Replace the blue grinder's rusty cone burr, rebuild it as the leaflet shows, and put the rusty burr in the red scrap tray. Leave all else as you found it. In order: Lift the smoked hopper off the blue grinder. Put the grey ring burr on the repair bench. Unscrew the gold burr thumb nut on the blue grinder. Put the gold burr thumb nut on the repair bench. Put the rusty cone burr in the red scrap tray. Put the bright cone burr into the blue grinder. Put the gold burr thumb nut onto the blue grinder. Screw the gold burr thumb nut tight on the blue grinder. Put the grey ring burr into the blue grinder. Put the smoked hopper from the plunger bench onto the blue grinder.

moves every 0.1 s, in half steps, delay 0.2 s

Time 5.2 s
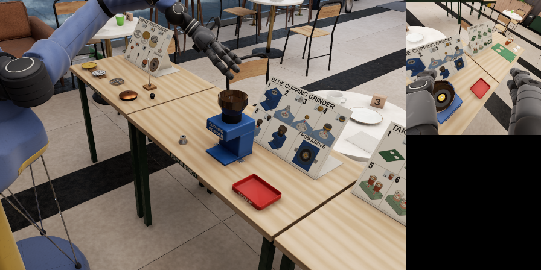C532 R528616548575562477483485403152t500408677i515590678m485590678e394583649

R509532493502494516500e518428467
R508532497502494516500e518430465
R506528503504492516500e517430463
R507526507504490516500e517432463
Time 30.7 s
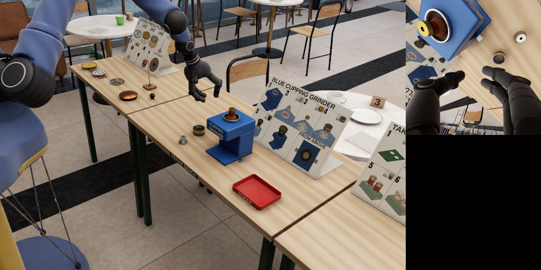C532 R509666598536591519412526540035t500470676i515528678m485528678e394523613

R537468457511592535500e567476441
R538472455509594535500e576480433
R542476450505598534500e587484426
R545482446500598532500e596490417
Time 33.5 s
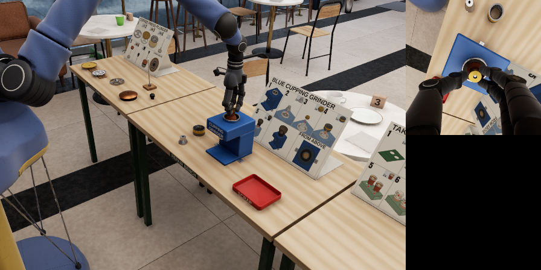C532 R530669573500600500548501588018t500479677i515521679m485519678e432519581

Rt500520489i500484492m500485492
Rt500515493i500487495m500488495
Rt500516494i500486496m500487496
hold
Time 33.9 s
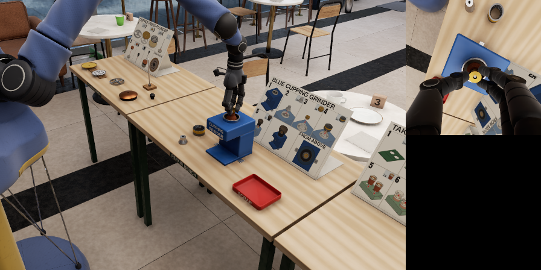C532 R530670573500600500548500588015t500481675i515519677m485518677e432519581

hold
Ri500486495m500486495
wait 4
R496494499
hold
hold
R498494498500456500500t500520490i500483493m500483493
R500494498500412500500t500519492i500484494m500484494
R500494498500394500500t500521490i500482493m500482493
R500494500500392500500t500524489i500480492m500480492
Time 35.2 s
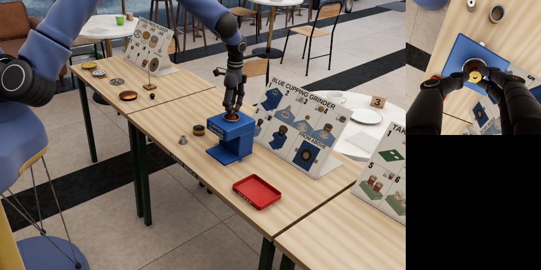C532 R530670573500600500528500596014t500482675i515519677m485518677e432522586

R498494500500392500500
R498494500500392500500t500524488e510542541
R498494500500392500500
R498494500500394500500
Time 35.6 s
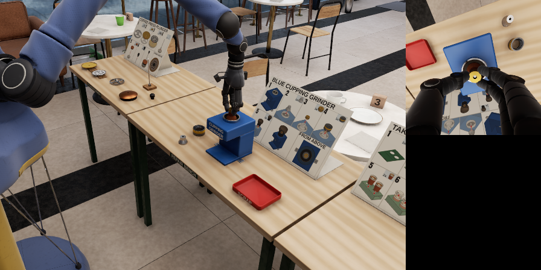C532 R531669573500600500451500587014t500481675i515518677m485517677e431530596

R498494500500394500500
R496494501500394500500e511544535
R496494501500398500500
R496494501500398500500
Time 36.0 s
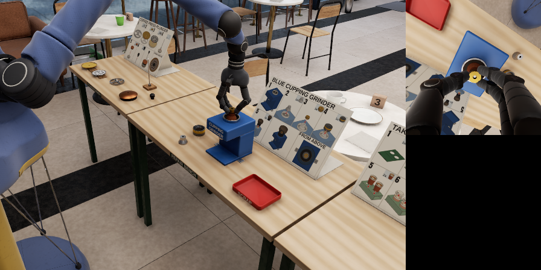C532 R531669574500600500404500527014t500481675i515517677m485517677e431538605

R496494501500398500500e512544529
R494494501500398500500
R494494501500398500500
R494494501500398500500e511540523
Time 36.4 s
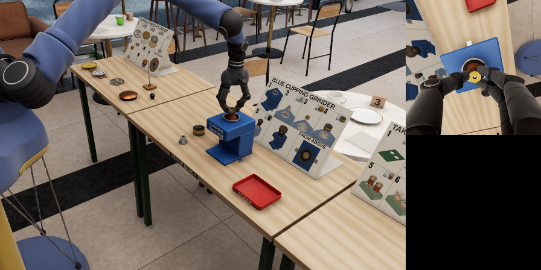C532 R531669574500600500411500454014t500481675i515517677m485517677e431546612

R494494501500396500500
R494494499500398500500
R494494499500400500500e512538517
R494494499500402500500
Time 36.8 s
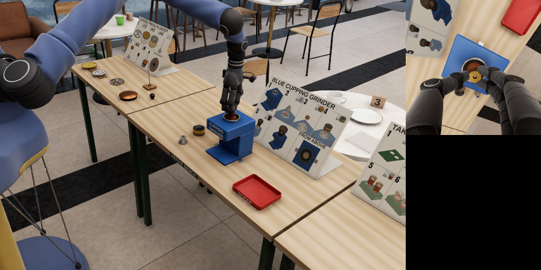C532 R530669575500600500467500405014t500481675i515518677m485517677e431554618

R494494499502402500500
R494496499500402500500
R494496497500402500500e513534508
R494494497500408502500
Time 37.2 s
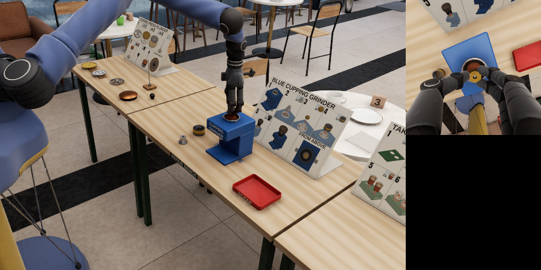C532 R530669574500600500539500408014t500481675i515518677m485517677e431562622

R494494497500412502500e512508496
R496496497500410500500e509492491
R496494497500406500500
R496494497500404500500e514520500
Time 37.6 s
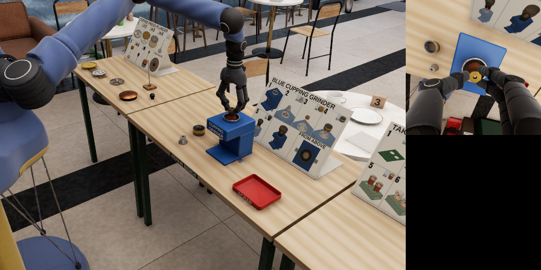C532 R529669574500600500588500453014t500482675i515518677m485518677e432563623

R496496499500406500500e511496488
R496496497500410500500e510488487
R496494497500428500500
R496496499500462502500
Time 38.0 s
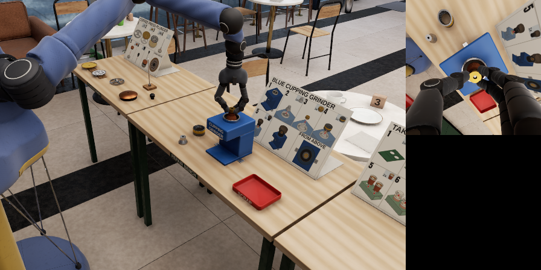C532 R529669574500600500598500520014t500482675i515518677m485518677e432563623

hold
R496494501500500500500
hold
R496496499500500500500
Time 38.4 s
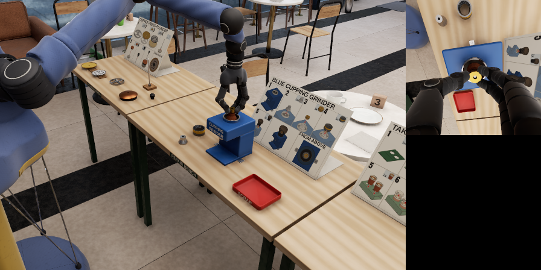C532 R529669573500600500590500544014t500482675i515518677m485518677e432564623

hold
hold
hold
R496496501500504500500t500515493i500488495m500486494e509494491
